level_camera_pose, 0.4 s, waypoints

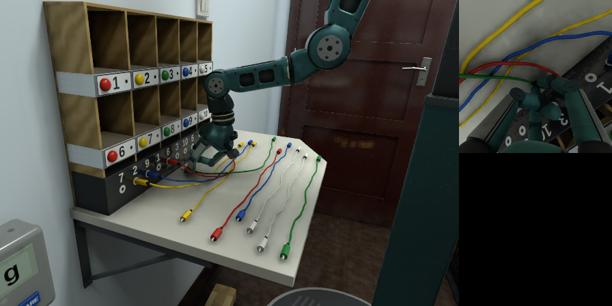R -81 340 772, -51 86 0, -86 -51 0, 19, tips 0 29 106, 10 6 150, -10 6 150. Base. Camera 353, 1 35 94, 100 -4 0
R480585443449586500414449500019t500500500i500500500m500500500 B500500500

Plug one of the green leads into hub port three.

R481576444454589505414454523019t500500501i480488486m521488486
